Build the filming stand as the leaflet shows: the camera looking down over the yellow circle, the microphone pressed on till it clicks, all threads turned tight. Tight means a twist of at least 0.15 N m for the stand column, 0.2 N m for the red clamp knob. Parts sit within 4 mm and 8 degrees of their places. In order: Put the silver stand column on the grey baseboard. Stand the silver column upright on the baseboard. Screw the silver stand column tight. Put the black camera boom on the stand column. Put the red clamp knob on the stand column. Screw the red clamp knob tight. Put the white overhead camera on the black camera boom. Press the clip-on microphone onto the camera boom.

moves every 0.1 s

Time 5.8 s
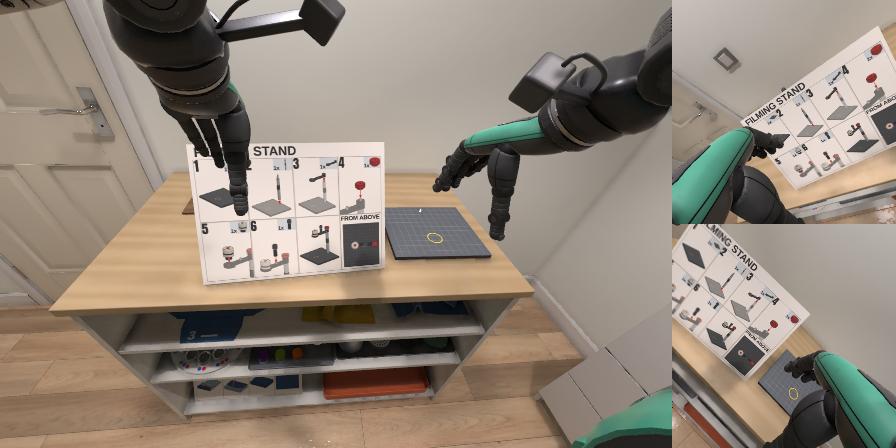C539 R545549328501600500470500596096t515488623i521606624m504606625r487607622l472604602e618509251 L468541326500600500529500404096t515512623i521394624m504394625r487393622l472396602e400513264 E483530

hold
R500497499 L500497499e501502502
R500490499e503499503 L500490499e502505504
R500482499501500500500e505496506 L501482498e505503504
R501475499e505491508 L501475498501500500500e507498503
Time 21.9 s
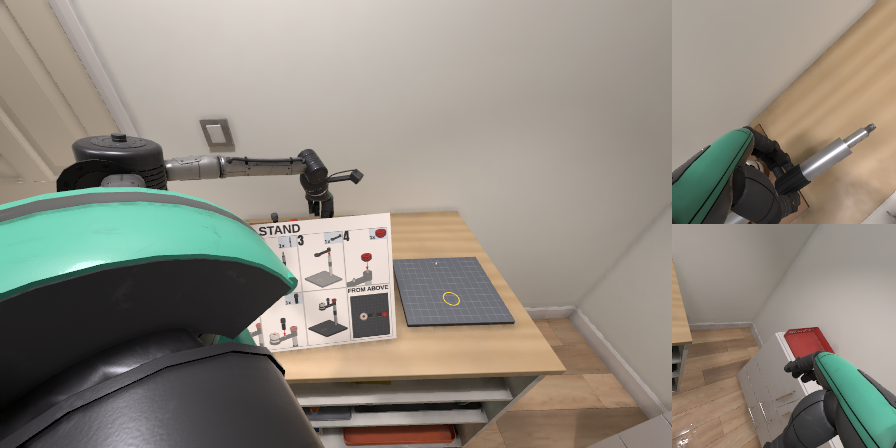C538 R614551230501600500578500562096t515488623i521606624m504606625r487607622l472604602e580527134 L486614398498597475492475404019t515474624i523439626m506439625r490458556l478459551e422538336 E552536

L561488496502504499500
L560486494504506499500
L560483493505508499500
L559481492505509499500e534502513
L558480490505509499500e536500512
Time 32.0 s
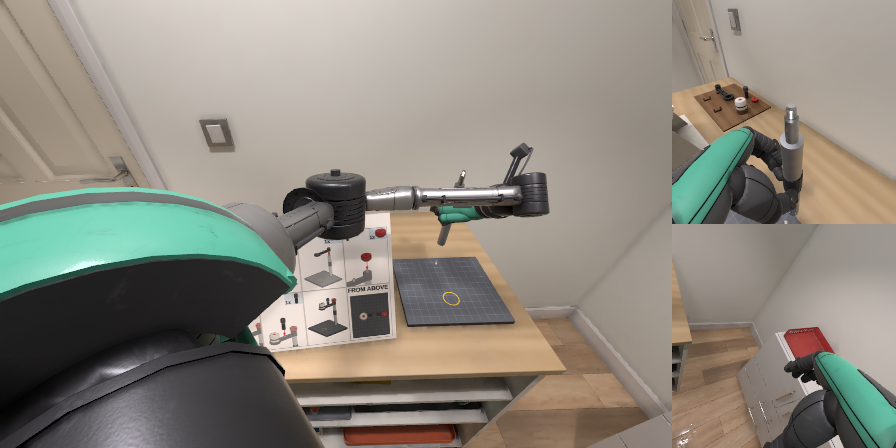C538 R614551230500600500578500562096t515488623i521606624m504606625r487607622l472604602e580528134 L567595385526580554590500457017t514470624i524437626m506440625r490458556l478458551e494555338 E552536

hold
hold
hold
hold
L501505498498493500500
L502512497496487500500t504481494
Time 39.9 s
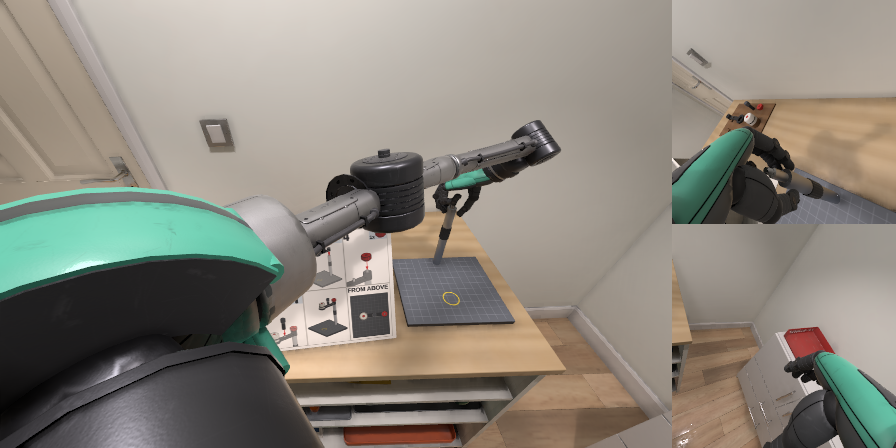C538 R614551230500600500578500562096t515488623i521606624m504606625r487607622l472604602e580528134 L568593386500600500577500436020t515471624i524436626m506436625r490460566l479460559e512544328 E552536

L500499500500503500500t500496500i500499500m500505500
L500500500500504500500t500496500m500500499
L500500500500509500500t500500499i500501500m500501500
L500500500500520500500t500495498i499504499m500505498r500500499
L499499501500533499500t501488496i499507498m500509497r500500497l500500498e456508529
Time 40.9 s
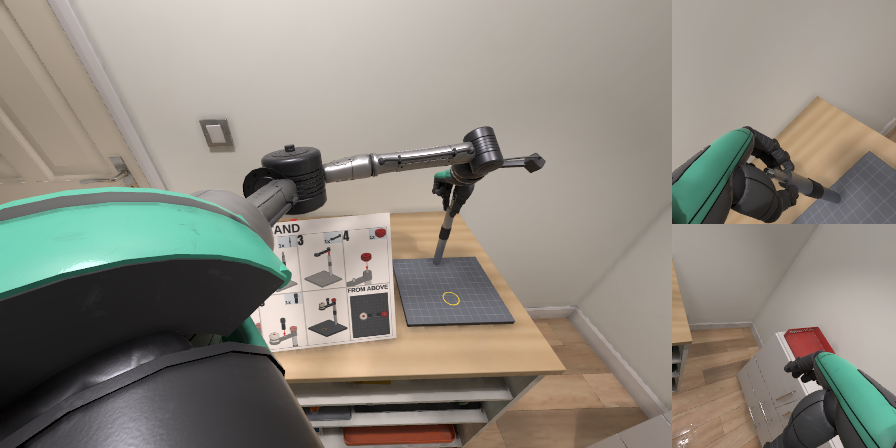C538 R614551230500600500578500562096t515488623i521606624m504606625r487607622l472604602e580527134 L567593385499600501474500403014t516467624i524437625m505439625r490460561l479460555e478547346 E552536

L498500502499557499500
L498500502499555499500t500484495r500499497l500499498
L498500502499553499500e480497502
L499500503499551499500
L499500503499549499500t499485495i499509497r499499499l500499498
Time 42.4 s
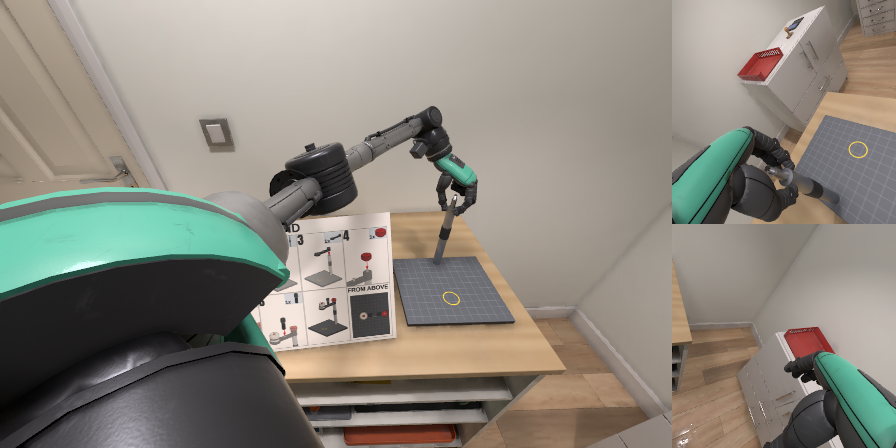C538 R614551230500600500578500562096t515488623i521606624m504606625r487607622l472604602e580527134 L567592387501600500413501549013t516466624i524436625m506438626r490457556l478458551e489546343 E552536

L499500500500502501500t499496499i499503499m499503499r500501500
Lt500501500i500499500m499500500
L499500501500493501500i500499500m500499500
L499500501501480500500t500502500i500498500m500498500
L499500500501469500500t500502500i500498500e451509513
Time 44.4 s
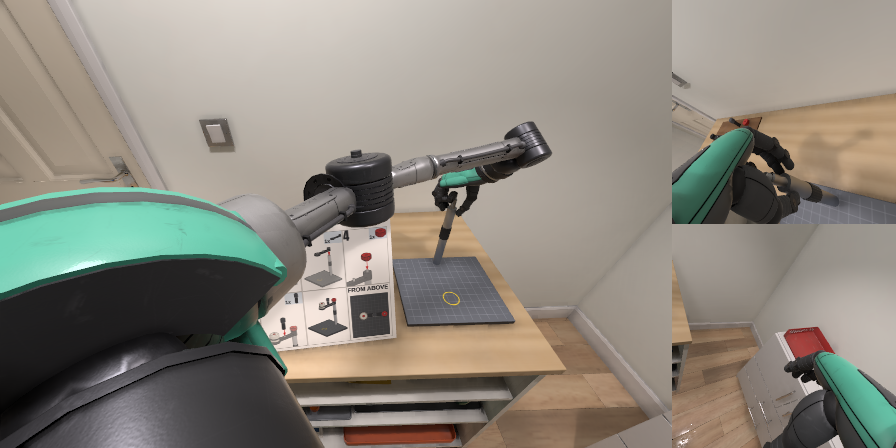C538 R614551230501600500578500562096t515488623i521606624m504606625r487607622l472604602e580528134 L567593387501600500568500427024t515473624i524434625m506434625r490459563l478460558e503546335 E552536

L499500498499477501500t500499500
L498500498500489501500r500500501l500500501
Lr500500502
L499500500500500500500t500501500l500500501
L500500500
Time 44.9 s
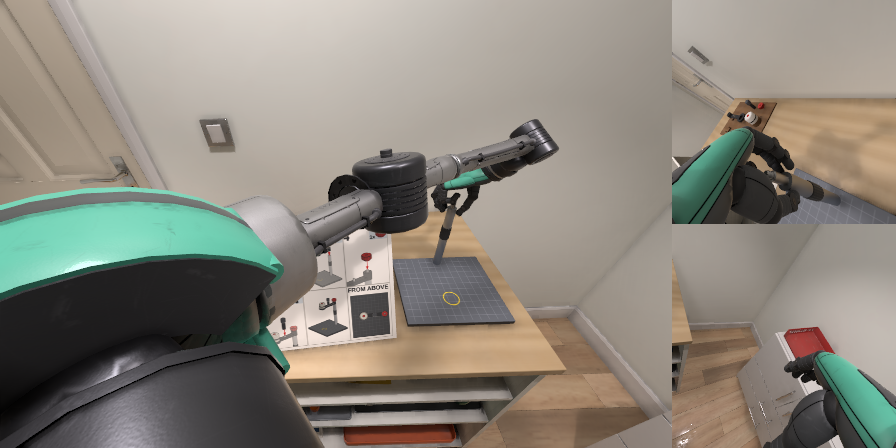C538 R614551230500600500578500562096t515488623i521606624m504606625r487607622l472604602e580528134 L567593386500600500579500438024t515473624i524434625m506434625r490460566l478460559e513544328 E552536

hold
Ll501501501
Li499501500
L500500500500501500500t500496500i499505500m500504500
Li500505500
L499500500500502500500t500496500i500505500m500504500
L499499500500503500500t500501500i500505500m500504500
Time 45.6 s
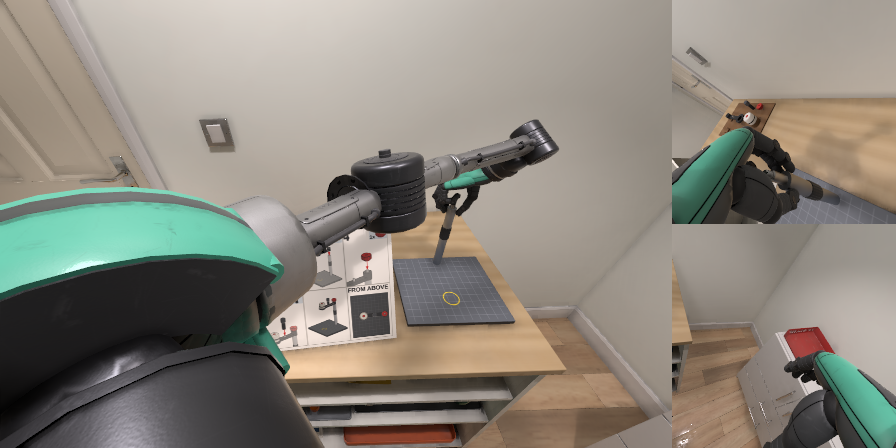C538 R614551230500600500578500562096t515488623i521606624m504606625r487607622l472604602e580528134 L567593386500600500578500437017t515470624i524438626m506437625r490460566l479461560e512544329 E552536

L499500500500503500500i500501500m500505500
L500500500500504500500t500498500i500502500m500501500
L501500500500513500500t500490498i499504499m500502499r500500499l500499499
L501500500500526500500t501484496i499507498m499504498r500500497l500500497e466505525
Re499497500 L500500501500539500500t500486496i499507497m499505497
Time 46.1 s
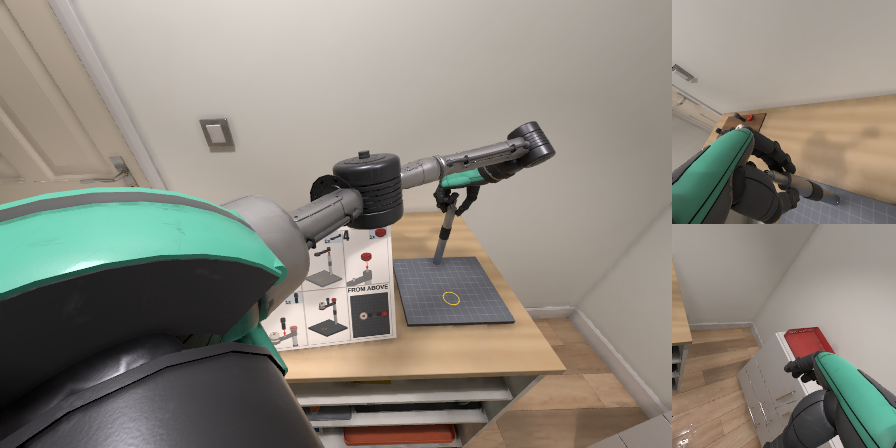C538 R614551230500600500578500562096t515488623i521606624m504606625r487607622l472604602e580528134 L567593386500600500564500423015t515469624i524440626m506439626r490460565l479461558e504546335 E552536

L499500501499549500500t501486496i499508497m500507497r500500497l501500497
L500499501499556500500t501485495i498508497m500507497r500500497
L500499501499558499500t501483494i498508497m500508497r500500497l501499498
L500499501499558499500t501482494r500500497l500500498
L500499501499557499500r500500497l500500498e454499509
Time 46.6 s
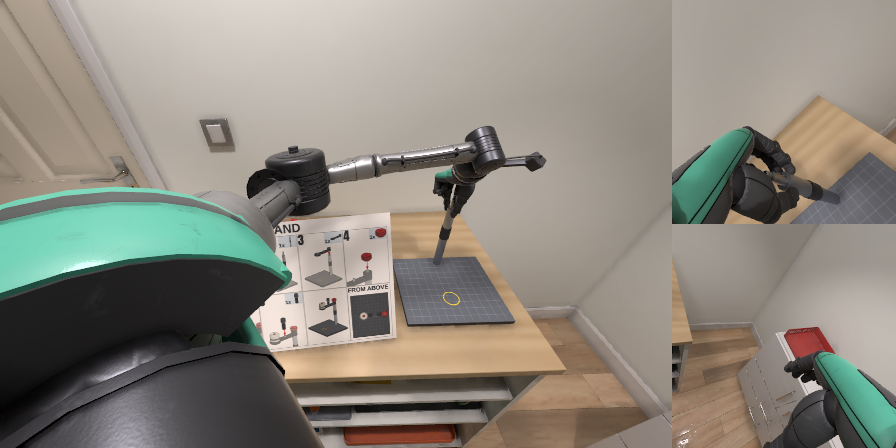C538 R614551230500600500578500562096t515488623i521606624m504606625r487607622l472604602e580527134 L568593386499600500486500401014t516469624i524441625m506440625r491460560l479460555e477548346 E552536

L500499500499557499500l500500498
L500500500499556499500
L500500501499554499500r499499498l500499499
L501499501500552499500
L501499501499551499500
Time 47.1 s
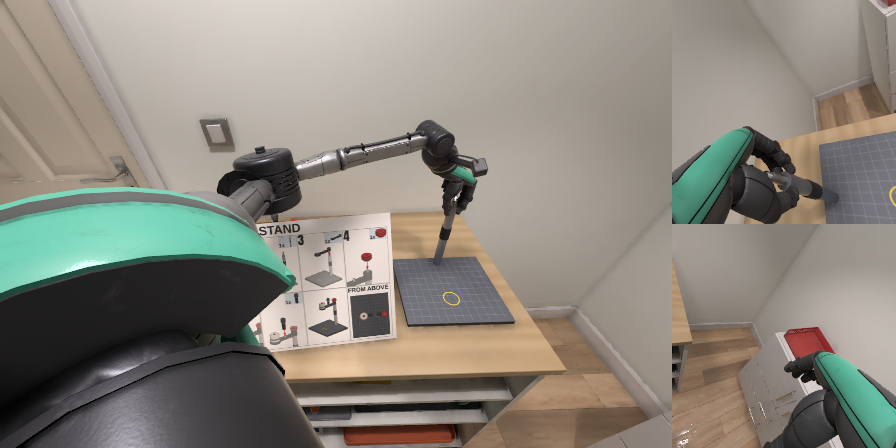C538 R614551230500600500578500562096t515488623i521606624m504606625r487607622l472604602e580527134 L568593386498600500410498456014t516469624i524441625m506440625r490460557l479460552e467548347 E552536

L501499500499552499500r500498499l500499499
L501499500499551499500
L501499500499545499500
L501499500499537499500
L501499499499522499500
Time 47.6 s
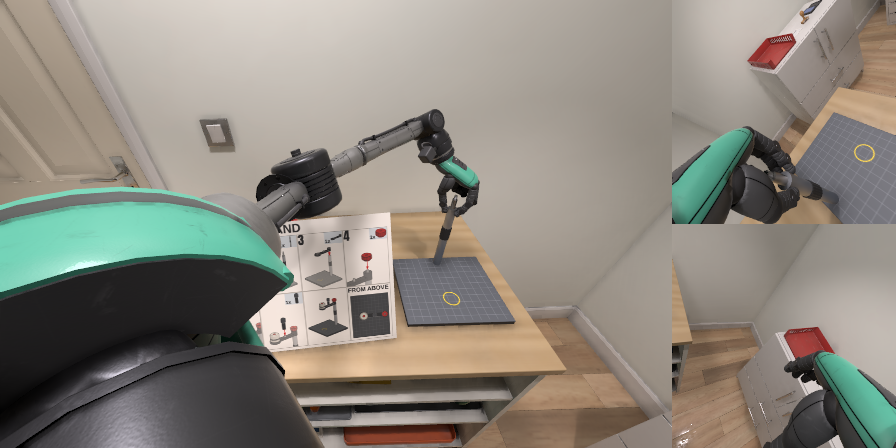C538 R614551230501600500578500562096t515488623i521606624m504606625r487607622l472604602e580527134 L568593386499600501407499536014t516469624i524441625m506440625r490458556l478459551e485548344 E552536

hold
hold
Lt499483495m500506497r500499500
L501499499500502500500t499492498i499504499m500503499
Lt500501500i500499500m500501500r500501500
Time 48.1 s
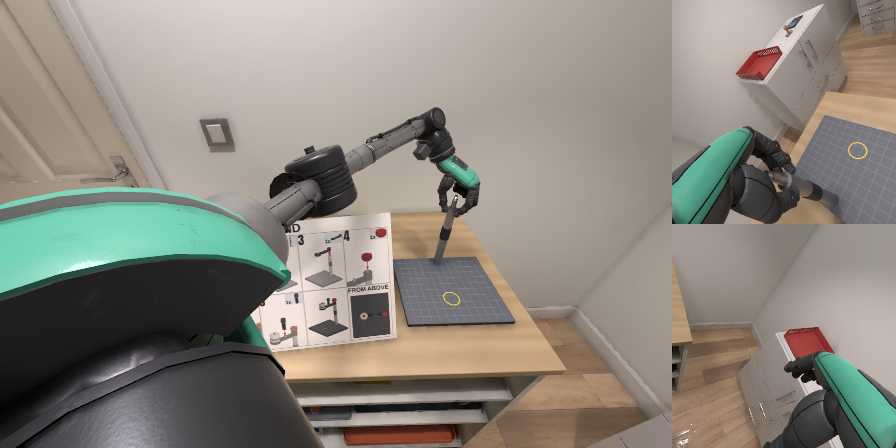C538 R614551230501600500578500562096t515488623i521606624m504606625r487607622l472604602e580527134 L568593385500600500413500549014t516470624i524441625m506440625r490457556l478459551e489547342 E552536

L501499500500490500500m500499500r500501500e483502506
L501500501500474500500t500501500i500498500m500498500
L499500501500460500500t500500499i500497500m500497500
L498500500500453500500t500501500i500497500m500496500
L499499499500450499500t500501500
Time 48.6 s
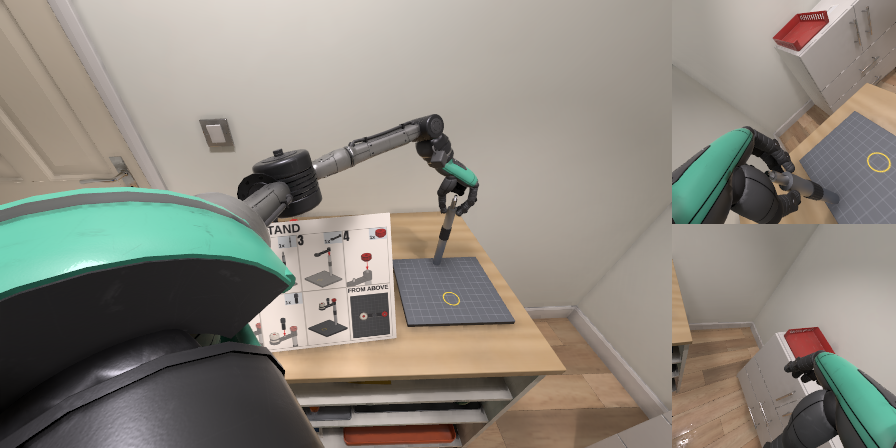C538 R614551230500600500578500562096t515488623i521606624m504606625r487607622l472604602e580528134 L568593386499600500401499512020t516473624i524438625m506438625r490458556l478459551e472549346 E552536

L500500499501450499500i500498500
L501499499501449500500t500499500i500498500m500499500r500500502l500501501
L501499500500448500500i500498500m500499500r500500504l500501503
L501499501500446500500t499499500m500499500r500501503
L500500500501443500500i500499500m500499500r500501506l501501506
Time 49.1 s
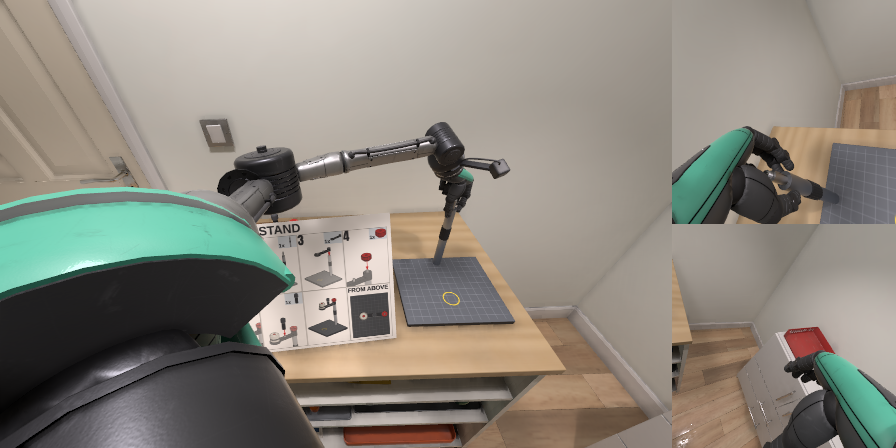C538 R614551230500600500578500562096t515488623i521606624m504606625r487607622l472604602e580528134 L567593386500600499434499425023t516473624i524435625m506435625r490458560l478460554e468548347 E552536

L501499500501441500500e539499495
L501499500501440500500r500501504l500500503
L500499500500440501500r500500502l500500502
L500500499500441502500r500500502
L500500499500444502500
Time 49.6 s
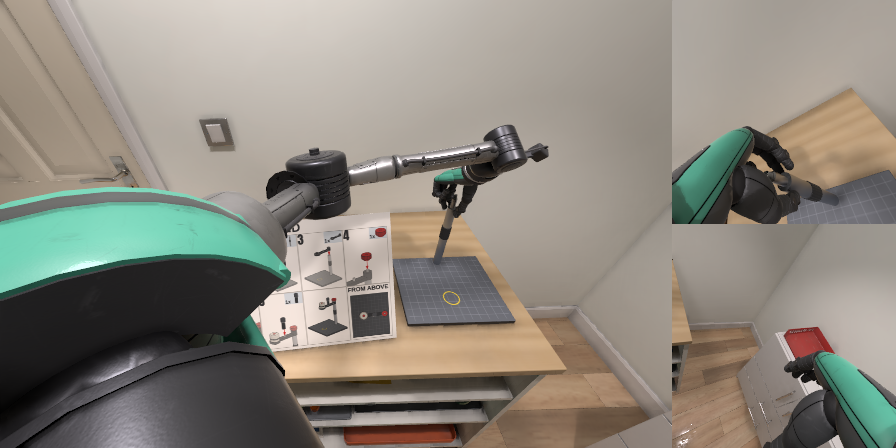C538 R614551230501600500578500562096t515488623i521606624m504606625r487607622l472604602e580528134 L568593386501600500530500405024t515473624i524434625m506434625r490460565l479461559e491548342 E552536

L500500498500452502500
L499500498499462501500
L499500497499472501500
L499499498500485501500
L499499498
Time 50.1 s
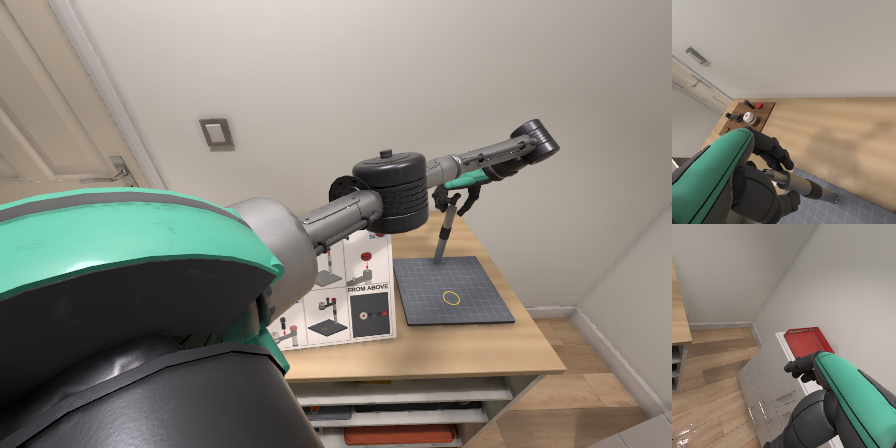C538 R614551230500600500578500562096t515488623i521606624m504606625r487607622l472604602e580528134 L568592386500600500579500438024t515473624i524434625m506434625r490460566l479461559e513543327 E552536

hold
hold
hold
hold
hold
L500501499
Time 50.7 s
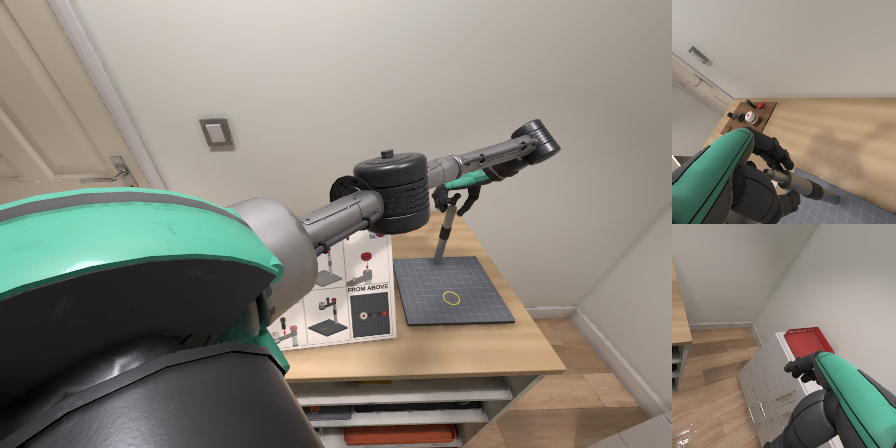C538 R614551230500600500578500562096t515488623i521606624m504606625r487607622l472604602e580528134 L567592386500600500579500438024t515473624i524434625m506434625r490460566l479461559e513544327 E552536

hold
L500500500
hold
hold
L500500500500501500500t500498500i500501500m500501500
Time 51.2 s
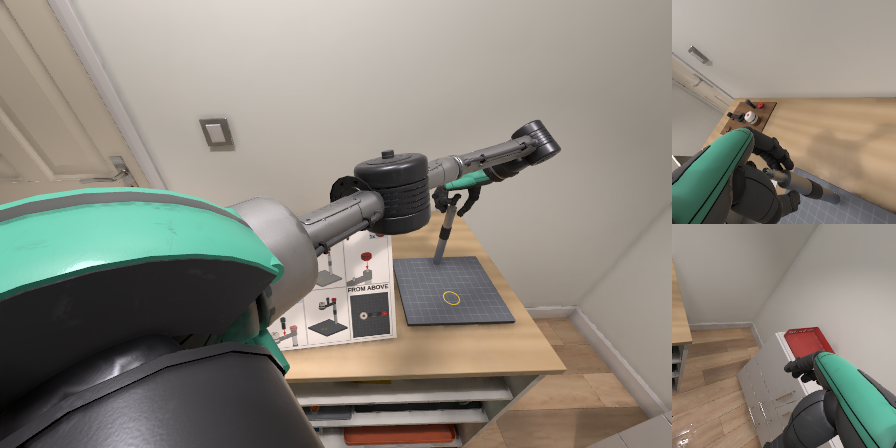C538 R614551230500600500578500562096t515488623i521606624m504606625r487607622l472604602e580528134 L568593386500600500579500438024t515473624i524434625m506434625r490460566l479461559e513544327 E552536

L500500500500502500500t500495500i500505500m500504500
L499500500500502500500t500495500m500504500
L499499500500503500500t500495500i500505500m500504500
L500499500500503500500t500499500i500501500m501500500
L500500500500506500500t500492498i499504499m500503499r500500499l500500499
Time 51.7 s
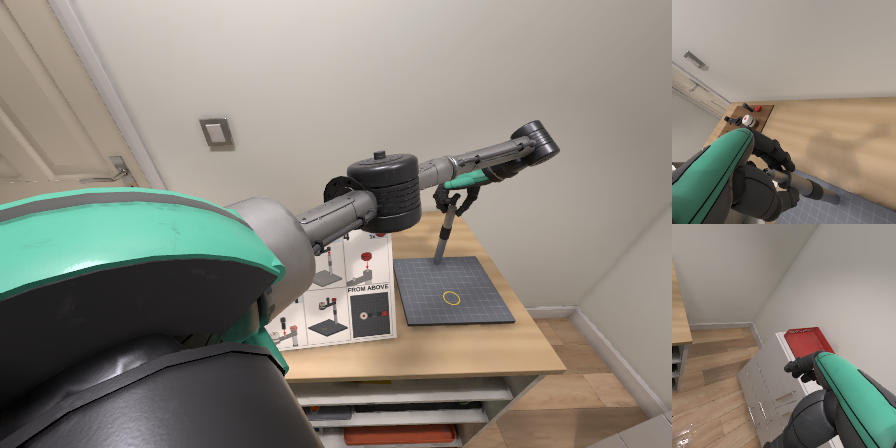C538 R614551230500600500578500562096t515488623i521606624m504606625r487607622l472604602e580528134 L568593386500600500576501435017t515469625i524437626m507437625r490460566l479461559e511545329 E552536

L500500500500517500500t501485495i499507497m500506497r500500497l500500497e475504519
Re499498499 L499500501500529499500t502482493i498510496m499509496l501500497
L499500501499543499500t501483494r500500497
L499499501499552499500t501482494i498509497m500509497r500500497l501499498
L499499500500557500500m500508497l500500498e441502524
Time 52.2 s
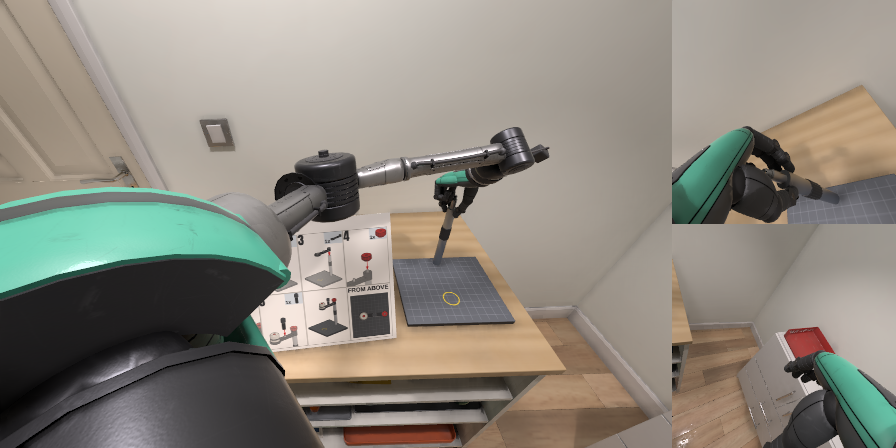C538 R614551230500600500578500562096t515488623i521606624m504606625r487607622l472604602e580528134 L568593386500600500520500402014t516467624i523439625m506439625r490460561l479460555e491548341 E552536

L499499501500557500500r500500497l500500498
L499499501499558499500l500500498
L499499501499558499500r500500497l500499498
L499499501500556499500e465497505
L499499501500554499500
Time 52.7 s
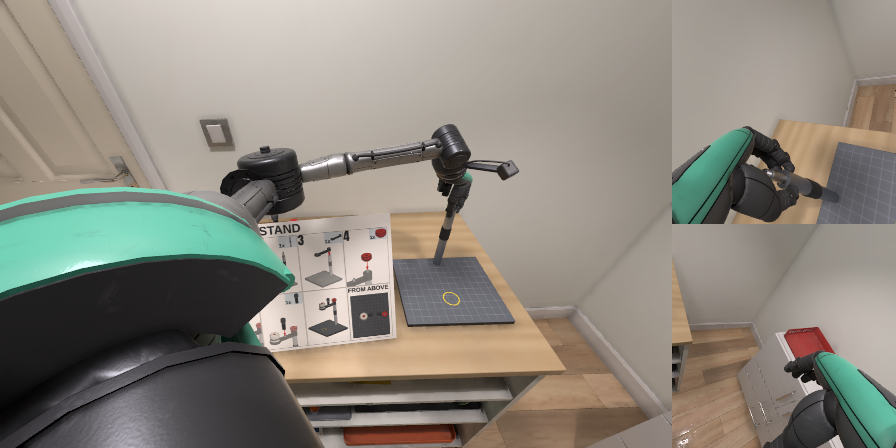C538 R614551230500600500578500562096t515488623i521606624m504606625r487607622l472604602e580528134 L567593385499600500429500429014t516467624i523439625m506439625r491460558l479459553e468548347 E552536

L499499502499551499500t500482494r499499499l500499498
L500499502499549499500
L500499502499549499500
L500499502499550498500r500499499
L500499502499549498500
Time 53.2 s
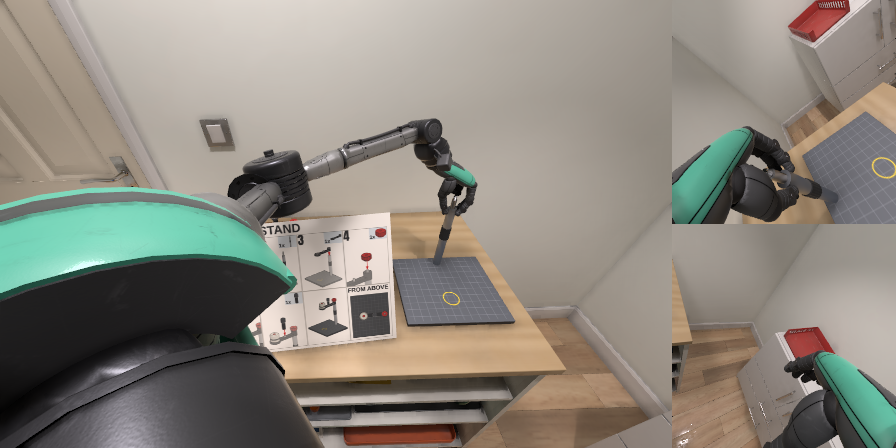C538 R614551230500600500578500562096t515488623i521606624m504606625r487607622l472604602e580528134 L567593386499600500400499500014t516467624i523438625m506438625r490459557l478458551e470549347 E552536

L501499502499544499500
L501499501500536499500t499482494r500498499
L501499500500521499500
hold
hold
